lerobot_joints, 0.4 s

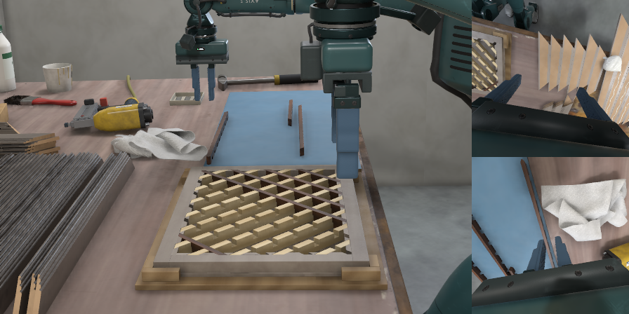R joints 87 46 -84 43 -95 91 -91, 580 -472 120, 0 0 -100, 100 -2 0, 20. L joints 1 96 22 114 106 -108 27, 328 419 266, 0 -1 -100, 1 100 -1, 110. Torso joints 364. Base. Camera 379 1223 516, 8 -95 -30, -100 -7 -4
{"right_j1.pos": 86.7, "right_j2.pos": 45.8, "right_j3.pos": -83.9, "right_j4.pos": 43.5, "right_j5.pos": -94.5, "right_j6.pos": 90.7, "right_j7.pos": -91.4, "right_grip.pos": 18, "left_j1.pos": 1.1, "left_j2.pos": 95.9, "left_j3.pos": 21.8, "left_j4.pos": 114.3, "left_j5.pos": 105.8, "left_j6.pos": -107.8, "left_j7.pos": 27.5, "left_grip.pos": 100, "t1.pos": 363.9, "forward.pos": 0.0, "left.pos": 0.0, "turn_left.pos": 0.0}

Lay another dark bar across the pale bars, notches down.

{"right_j1.pos": 86.8, "right_j2.pos": 45.9, "right_j3.pos": -83.9, "right_j4.pos": 43.7, "right_j5.pos": -94.6, "right_j6.pos": 90.8, "right_j7.pos": -91.1, "right_grip.pos": 18, "left_j1.pos": 1.2, "left_j2.pos": 95.6, "left_j3.pos": 21.8, "left_j4.pos": 114.2, "left_j5.pos": 105.6, "left_j6.pos": -108.0, "left_j7.pos": 27.3, "left_grip.pos": 100, "t1.pos": 363.9, "forward.pos": 0.0, "left.pos": -18.8, "turn_left.pos": 0.0}
